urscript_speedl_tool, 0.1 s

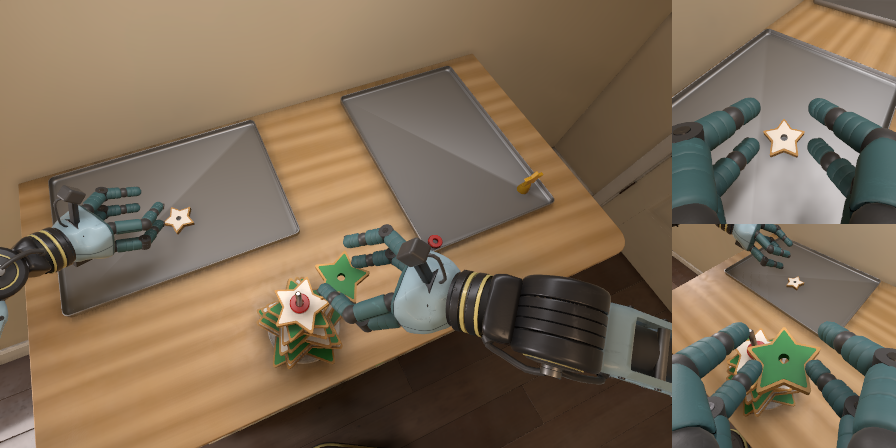R 30 428 149, -77 52 37, 43 0 90, 51, tips 19 -34 131, 19 33 131, -19 26 134, -19 -27 135. L -303 563 307, 48 50 72, 84 0 -55, 35, tips 19 26 131, 19 -26 131, -19 -29 131, -19 28 132. Base. Camera 668, 3 89 45, 100 -4 0

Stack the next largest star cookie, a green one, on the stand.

speedl(in_tool([0.003, -0.004, -0.006, 0.04, -0.02, -0.01]), a=5) # right
rq_move(138) # right
set_thumb([0.000, 0.000, 0.000]) # right
set_index([0.000, 0.000, 0.000]) # right
set_middle([0.000, 0.000, 0.000]) # right
set_ring([0.000, 0.000, 0.000]) # right
speedl(in_tool([0.000, 0.000, 0.000, 0.00, 0.00, 0.00]), a=5) # left
rq_move(175) # left
set_thumb([0.000, 0.000, 0.000]) # left
set_index([0.000, 0.000, 0.000]) # left
set_middle([0.000, 0.000, 0.000]) # left
set_ring([0.000, 0.000, 0.000]) # left
set_base([0.000, 0.000, 0.00])
